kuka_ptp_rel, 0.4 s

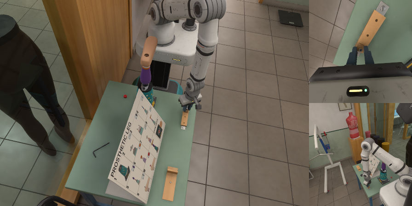R joints -35 50 128 -4 3 7, 374 221 35, 0 0 -100, 53 -85 0, 18. Torso joints 526. Base. Camera 1109 108 1105, -56 -5 -82, -19 98 6

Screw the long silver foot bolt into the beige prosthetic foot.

GRIP(0.0)
